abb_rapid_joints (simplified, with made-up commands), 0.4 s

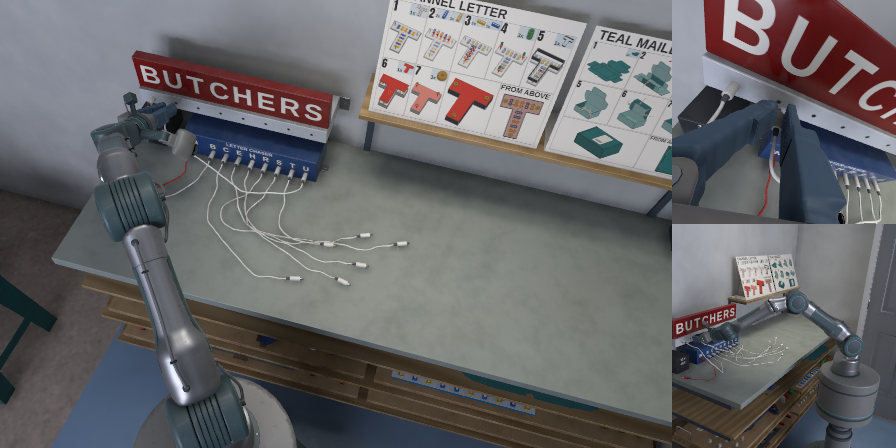R joints -33 50 73 88 -42 104, 821 316 178, 90 -22 -38, -16 -97 17, 10. Torso joints 104. Base. Camera -221 -193 1255, 57 1 -82, 12 -99 7
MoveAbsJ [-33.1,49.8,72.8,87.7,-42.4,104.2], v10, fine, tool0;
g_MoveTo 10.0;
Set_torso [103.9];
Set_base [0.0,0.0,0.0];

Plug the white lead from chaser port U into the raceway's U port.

MoveAbsJ [-32.2,50.6,71.4,87.0,-40.4,103.3], v30, fine, tool0;
g_MoveTo 0.0;
Set_base [0.2,0.0,0.0];
